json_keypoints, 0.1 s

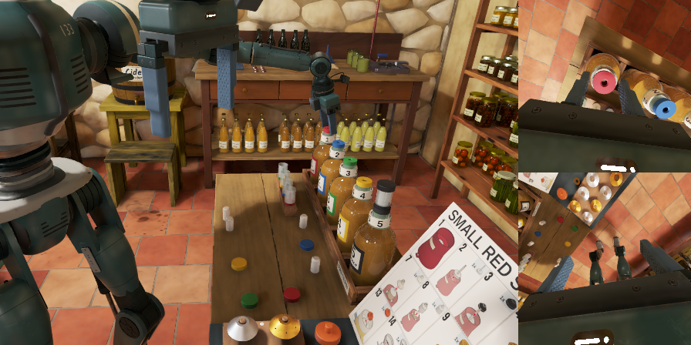R 526 -69 508, 0 0 -100, 0 -100 0, 110. L 412 728 221, 17 20 -96, 74 -68 -1, 48. Base. Camera 813 -419 655, -44 77 -45, 86 51 3
{"right": {"points": [526.1, -69.0, 628.5, 526.1, -4.0, 508.5, 526.1, -134.0, 508.5]}, "left": {"points": [391.4, 704.2, 336.7, 436.7, 705.5, 220.5, 386.6, 751.3, 221.3]}, "base": [0.0, 0.0, 0.000]}

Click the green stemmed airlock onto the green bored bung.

{"right": {"points": [526.2, -69.2, 627.8, 526.2, -4.1, 507.9, 526.2, -134.1, 507.8]}, "left": {"points": [385.3, 700.6, 352.0, 430.5, 701.9, 235.8, 380.5, 747.8, 236.7]}, "base": [0.1, 0.1, 0.000]}
